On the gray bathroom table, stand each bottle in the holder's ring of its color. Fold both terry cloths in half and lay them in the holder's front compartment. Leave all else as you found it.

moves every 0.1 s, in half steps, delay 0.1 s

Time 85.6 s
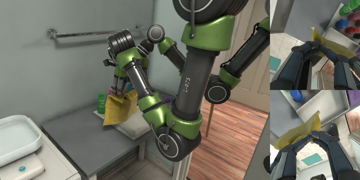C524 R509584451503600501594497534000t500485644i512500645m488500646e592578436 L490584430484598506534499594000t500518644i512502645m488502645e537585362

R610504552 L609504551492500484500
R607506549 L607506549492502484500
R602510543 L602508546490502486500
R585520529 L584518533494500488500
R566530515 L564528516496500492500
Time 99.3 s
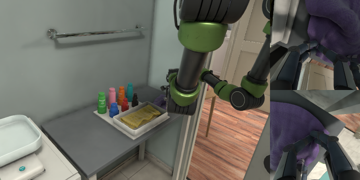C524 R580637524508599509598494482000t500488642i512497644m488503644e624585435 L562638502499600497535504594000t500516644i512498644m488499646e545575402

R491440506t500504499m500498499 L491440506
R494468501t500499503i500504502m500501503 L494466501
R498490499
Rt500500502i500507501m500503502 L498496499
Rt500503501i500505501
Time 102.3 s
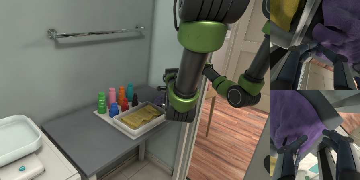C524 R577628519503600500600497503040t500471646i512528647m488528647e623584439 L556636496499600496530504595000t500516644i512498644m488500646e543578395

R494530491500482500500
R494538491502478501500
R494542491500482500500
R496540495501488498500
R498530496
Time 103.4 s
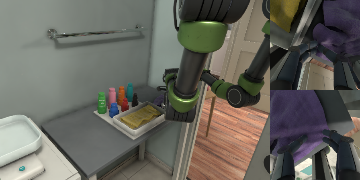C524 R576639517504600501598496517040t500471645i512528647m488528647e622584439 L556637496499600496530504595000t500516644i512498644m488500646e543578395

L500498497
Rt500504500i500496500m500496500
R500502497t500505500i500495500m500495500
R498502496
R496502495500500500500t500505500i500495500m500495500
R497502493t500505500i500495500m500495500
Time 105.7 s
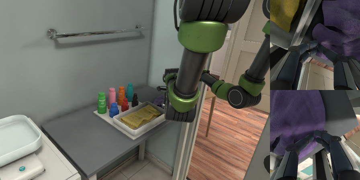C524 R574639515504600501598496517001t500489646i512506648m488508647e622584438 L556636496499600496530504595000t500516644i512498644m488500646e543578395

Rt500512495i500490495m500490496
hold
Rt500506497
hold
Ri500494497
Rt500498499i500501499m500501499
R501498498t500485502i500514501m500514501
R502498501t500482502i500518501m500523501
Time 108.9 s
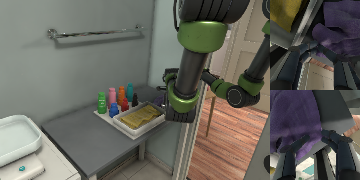C524 R573637516504600501599496513036t500473645i512527646m488526646e622584439 L556636495499600497529503596000t500516644i512498644m488500646e543578394

R492514494
R498512496
R500508497i500501501
hold
Rt500499501
hold
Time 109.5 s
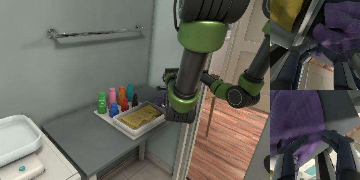C524 R572639516505600501599495511039t500472645i512528647m488528646e622584439 L555636495499600497528503596000t500516644i512498644m488500646e543578394

hold
R501502498t500504500i500495500m500496500
R504502498t500505500
Ri500495500m500496500
Rt500500499i500495500m500496501
Rt500499500i500494500m500496501
R504502498i500494500m500495500
R503502500i500494499m500494499
R503502500i500493499m500494499
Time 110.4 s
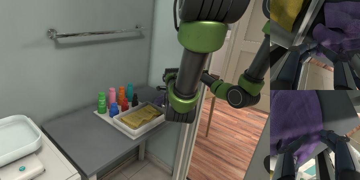C524 R572639516505600501599495511032t500472646i512521647m488521647e622584438 L555636495499600497528503596000t500516644i512498644m488500646e543578394

R503502500m500495500
R506502499i500495500m500495500
Ri500495500m500496500
Rt500501500i500495500m500495500
Rt500501500i500494500m500495500
R503502500i500494500m500495500
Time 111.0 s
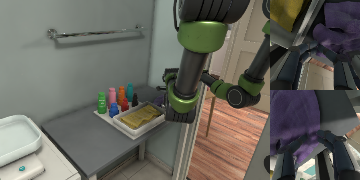C524 R573639516504600501599495512026t500470646i512514647m488513647e622584438 L555636495499600497528503596000t500516644i512498644m488500646e543578394

Ri500494500m500495500
Ri500493499m500494500
Ri500492499m500494500
Ri500492499m500494500
Ri500493499m500493499
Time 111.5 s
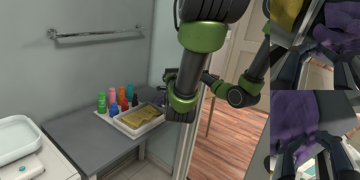C524 R573639516505600501599495512020t500470646i512507648m488506647e622584438 L555636495499600497528503596000t500516644i512498644m488500646e543578394

Rt500505499i500496498m500496498
Rt500510498i500493496m500494497
Rt500514496i500491495m500493496
Ri500492496m500494497
Rt500508498i500493497m500495498
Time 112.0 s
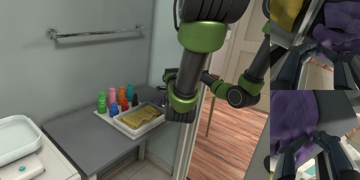C524 R573639516505600501599495511004t500479644i512501645m488499645e622584439 L555636495499600497528503596000t500516644i512498644m488500646e543578394

Ri500493498
hold
R500498497m500495498
R500496497t500506498i500493497 L498496499
R498490499t500507498 L500492500
R497482500i500493497m500495498 L499486502
R496468502 L496478502
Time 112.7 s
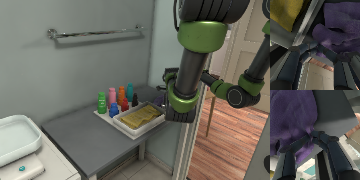C524 R573638517505600501599495511002t500479644i512499645m488498645e622584438 L555635496499600497528503596000t500516644i512498644m488500646e543578394

R495458504 L495472504
R494450505m500494498 L495466504
R494452505 L495466504
R496464502 L496476502
Ri500494497 L497488500
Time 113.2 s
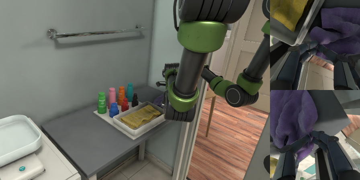C524 R572629518505600501599495511002t500479644i512498645m488497645e621584440 L554629497499600497528503596000t500516644i512498644m488500646e543578395

hold
hold
hold
R497484500 L497484500
R493466503 L493466503
R488438506 L488438506
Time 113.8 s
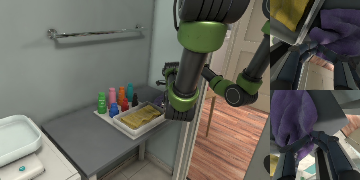C524 R572628518505600501599495511002t500479644i512498645m488497645e621584441 L554628497499600497528503596000t500516644i512498644m488500646e543578396

R484420508 L484420508
R475402511502498501500 L475402511
R468392514505498503500 L466392513
R460388515507498505500 L457388516500502500500
R456390513507498507500 L451390514
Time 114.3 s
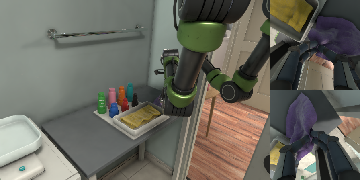C524 R568610521504600502599496512002t500479644i512498645m488497645e617582447 L550610500499600497528503596000t500516644i512498644m488500646e542576401

R451394500505498506500t500508498 L446394500
R448400480505496506500 L441398483500502500500
R447416450 L443416452
R448438421 L447438423
R454464399500498500500 L453464397497502500500
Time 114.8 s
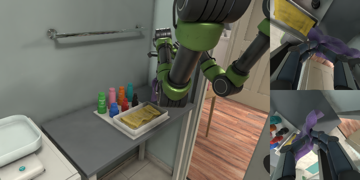C524 R557588520500600507599499514002t500479644i512498645m488497645e611579455 L538587499499600498530502596000t500516644i512498644m488500646e537572407

R461484386498498499500 L460482388
R466496382495498497500 L463496383
R469504382 L467504381
R469506382494498498500 L469506382
R470506383494498498500 L470506380500502500500
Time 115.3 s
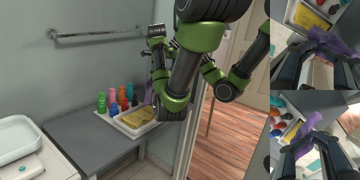C524 R548584496501600505599498515002t500479644i512498645m488497645e610581445 L528583475499600497530503595000t500516644i512498644m488500646e534579392

R470506383494498498500 L469506385
R474508388495498497500 L473508390
R483512404 L483512407
R493520427496500499500 L492518425
R502524452 L503524451
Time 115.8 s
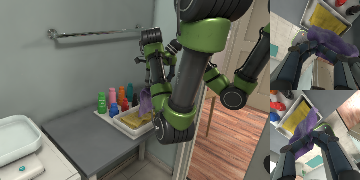C524 R541586471503600502599496517002t500479644i512498645m488497645e612584435 L522585451499600498531502595000t500516644i512498644m488500646e536584372

R508524471 L508524471
R508516486 L508516486
L505508493
hold
hold
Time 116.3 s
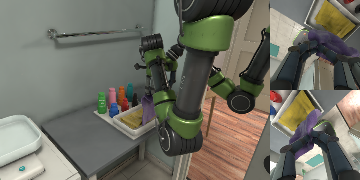C524 R542590464503600501599497516002t500479644i512498645m488497645e617585431 L522589444499600497531503595000t500516644i512498644m488500646e538585364

hold
hold
hold
L503498500
hold
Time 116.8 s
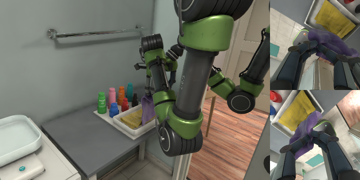C524 R542590464503600501599497517002t500479644i512498645m488497645e617585431 L523589444499600497531503595000t500516644i512498644m488500646e538585363

hold
hold
hold
hold
hold
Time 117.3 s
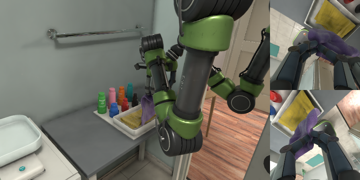C524 R542590464503600501599497517002t500479644i512498645m488497645e617585431 L523589444499600497531503595000t500516644i512498644m488500646e538585364

hold
R497496500 L496496502
R489494502 L489494505
R480490508 L480490508
R473488510 L473490510
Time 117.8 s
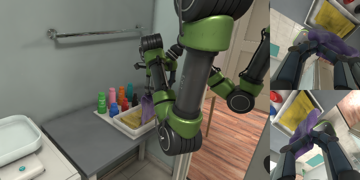C524 R541589465503600501599497516002t500479644i512498645m488497645e616584432 L522589444499600497531503595000t500516644i512498644m488500646e538585364

R470492515 L470492515
R470500518 L470500518
R477512518 L478512517
R486522512 L486522512
R498528503 L498528503
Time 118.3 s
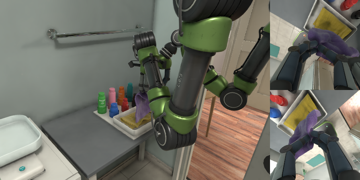C524 R535589468503600500599497517002t500479644i512498645m488497645e611583435 L516588448499600497531503595000t500516644i512498644m488500646e535585369

R507530493 L507530493
R516522484 L517522483
R523514477 L523514477
R522506479 L522506479
R519502484 L519504484
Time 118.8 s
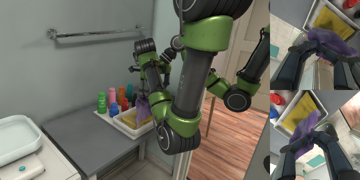C524 R537595467503600501599497516002t500479644i512498645m488497645e616584432 L518594446499600497531503595000t500516644i512498644m488500646e538585363

R510500490
L505500496
R502500497
hold
hold
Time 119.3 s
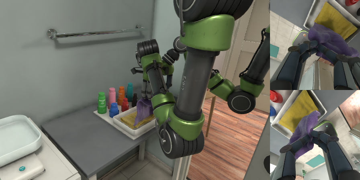C524 R538595465503600501599497516002t500479644i512498645m488497645e617585431 L519594445499600497531503595000t500516644i512498644m488500646e538585362

hold
hold
hold
hold
hold
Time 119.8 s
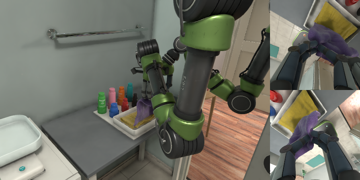C524 R538595465503600501599497516002t500479644i512498645m488497645e617585431 L519594445499600497531503595000t500516644i512498644m488500646e538585362

hold
hold
hold
hold
hold
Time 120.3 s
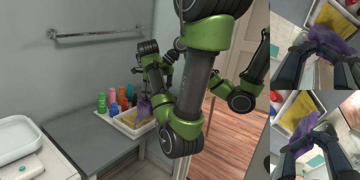C524 R538595465503600501599497517002t500479644i512498645m488497645e617585431 L519594445499600497531503595000t500516644i512498644m488500646e538585362

hold
L501498498
R502492497 L502492497
R505486496 L503486495
R507484493 L507484493
R509486491 L510486490
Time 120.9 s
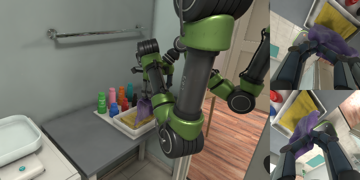C524 R539594465503600501599497517002t500479644i512498645m488497645e617585431 L519593445499600497531503595000t500516644i512498644m488500646e538585362

R511490488 L513490489
R513494489 L513496489
R510502493 L509502491
R506508495 L506508495
R502512497 L502510497
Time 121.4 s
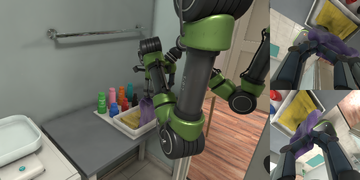C524 R541592463503600501599497517002t500479644i512498645m488497645e618585430 L521592443499600497531503595000t500516644i512498644m488500646e539585361

R501512498 L501512498
R501508498 L501510498
R501504498
hold
hold
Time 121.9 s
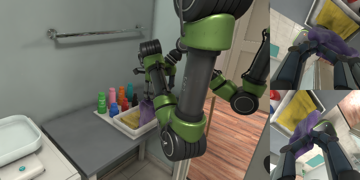C524 R541595463503600501599497517002t500479644i512498645m488497645e620585429 L522594443499600497531503595000t500516644i512498644m488500646e539585359

hold
hold
hold
hold
hold
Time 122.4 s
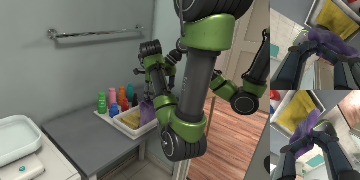C524 R541595463503600501599497517002t500479644i512498645m488497645e620585429 L522594443499600497531503595000t500516644i512498644m488500646e539585359

hold
hold
hold
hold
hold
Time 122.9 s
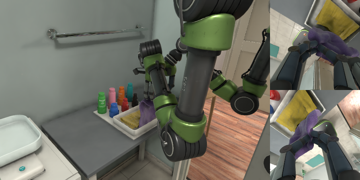C524 R541595463503600501599497517002t500479644i512498645m488497645e620585429 L522594443499600497531503595000t500516644i512498644m488500646e539585359

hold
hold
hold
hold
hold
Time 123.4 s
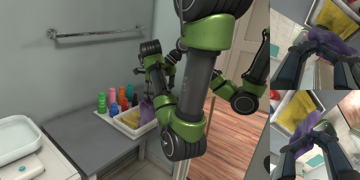C524 R541595463503600501599497517002t500479644i512498645m488497645e620585429 L522594443499600497531503595000t500516644i512498644m488500646e539585359

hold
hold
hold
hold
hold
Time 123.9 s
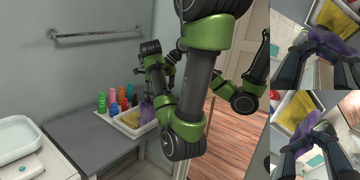C524 R541595463503600501599497517002t500479644i512498645m488497645e620585429 L522594443499600497531503595000t500516644i512498644m488500646e539585359

R493504507 L493502507
R484508516 L484506516
R470516528 L470512528
R460522538 L459516537
R453528542 L453520542
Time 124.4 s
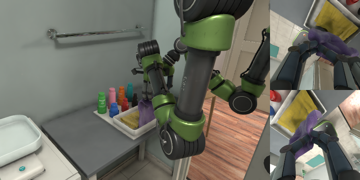C524 R538596465503600500599497516002t500479644i512498645m488497645e618585431 L519595445499600497531503595000t500516644i512498644m488500646e538585362

R451532544 L451524544
R453536542 L454530544
R454538544 L454534544
R455540542 L457540540
R458544541 L457542540
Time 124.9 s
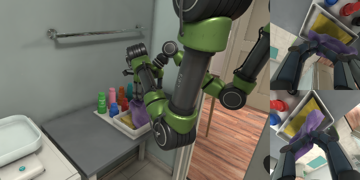C524 R527604475503600500599497517002t500479644i512498645m488497645e610583436 L509601455500600497531503595000t500516644i512498644m488500646e534585370

R458544539 L458546539
R460546538 L458546539
R462542537 L460544535
R465538532 L465538532
R473528525 L474530523
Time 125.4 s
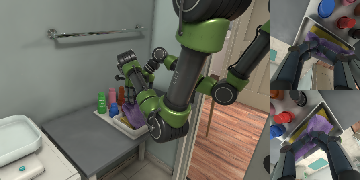C524 R518614484504600500599496516002t500479644i512498645m488497645e603581441 L499612464500600497531503595000t500516644i512498644m488500646e531583376

R481518516 L483520517
L491510509
R499502502
hold
hold
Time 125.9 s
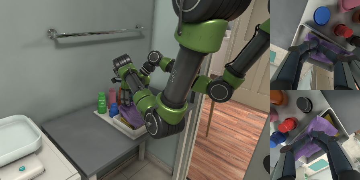C524 R514618488503600500599497517002t500479644i512498645m488497645e600579444 L495616468499600497531503595000t500516644i512498644m488500646e529582379

hold
R509500494 L511502491
R518502486 L522506483
R532506476 L535510471
R542508469 L546514464
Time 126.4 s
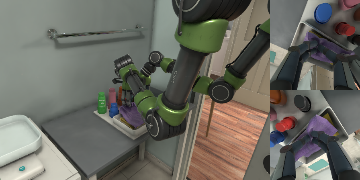C524 R516619487503600501599497516002t500479644i512498645m488497645e601580443 L497617467499600497531503595000t500516644i512498644m488500646e530583378

R547510465 L553516460
R548512463 L556518459503500500500
R548514463499500502500 L555520458
R546516466 L552524461
R533528477 L538534471
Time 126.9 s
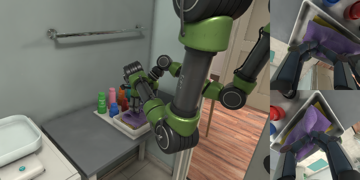C524 R526622479502600500599498516002t500479644i512498645m488497645e611583436 L508621458499600498531502595000t500516644i512498644m488500646e536585366

R517540490 L520544485
R498548506 L498550503
R484548516 L483546517
R480538518 L479536519
R486526512 L486526512
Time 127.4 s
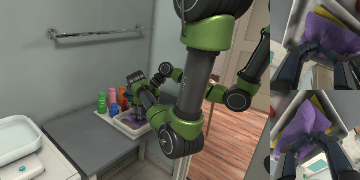C524 R527631479502600500599498516002t500479644i512498645m488497645e615584434 L510631457499600498531502595000t500516644i512498644m488500646e538585362

R493512507 L494514505
hold
Ri500494497
hold
hold
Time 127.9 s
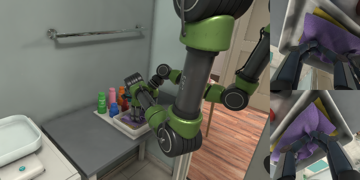C524 R525633480502600500599498517001t500479644i512498645m488497645e613584435 L508633458500600498531502595000t500516644i512498644m488500646e537585364

R503502500t500507498i500497498m500498498 Lt500494498i500499500m500504497
R504502501t500501500i500510501m500511501 L500500497t500502500i500490502m500491500
R508500503t500494501i500525502m500520501 L497500493t500510501i500479503m500479501
R511500505t500491501i500529502m500524501 L495500489t500514502i500476502m500475501
R514500505t500491501i500527501m500524501 L497500488t500513502i500479501m500476501
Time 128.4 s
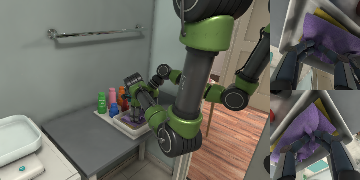C524 R526633481502600500599498517016t500477645i512511646m488509646e613584435 L508633458499600498531502595016t500520644i512486646m488489646e537585363

R514500505t500493501i500515500m500523500 L497500488t500510501i500483500m500480500
R511500505t500495501i500505500m500519500 L495500489t500508500i500488500m500485499
R511500505i500499500m500513499 L494500488i500492500
R511500505t500499500i500499500m500505500 L495500489t500501500i500497500m500496500
R511500505t500506498i500497499m500493500 L495500489t500493499i500505500m500506500
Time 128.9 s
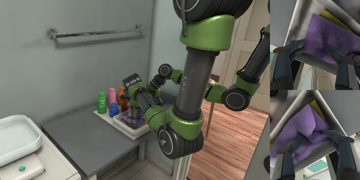C524 R528633482502600500599498517048t500468646i512529647m488537646e614584435 L506633455500600498531502595052t500534645i512465646m488464646e538585362

R511500505t500511498i500494499m500488500 L496500492t500487498i500510500m500511500
R509498504t500513497i500493498m500487499 L496498492t500486497i500511499m500512499
R508490503t500510498i500494499m500491499 L497492493
R505482503t500506499m500494500 L499482494t500494499i500505499m500506499
R503464502t500502500m500497500 L500464497t500498501m500503500
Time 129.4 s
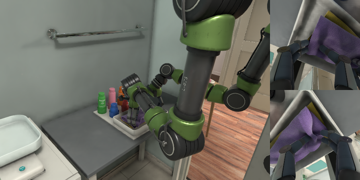C524 R530632483502600500599498517025t500480643i512522645m488524645e615584434 L505633454500600498531502595027t500520643i512476645m488476645e538585361

R505444503t500499501i500500501m500499501 L496444495t500501502i500501501m500501501
R515416513t500490502i500506501m500505501 L486416485t500511503i500495502m500495502
R526396526t500490502i500507501m500506501 L477396471
R538388540i500506501 L464388457t500507501
R547394548 L457394450i500498500m500498500
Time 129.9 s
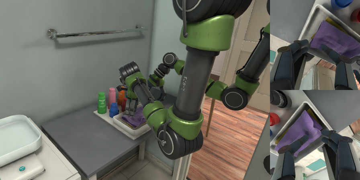C524 R533617487502600500599498516036t500473645i512526646m488526646e614584436 L502617451499600499531501595037t500528646i512474647m488474647e538585362

R543414543 L459414454
R533436533 L468436465
R519464518 L481464479
hold
hold
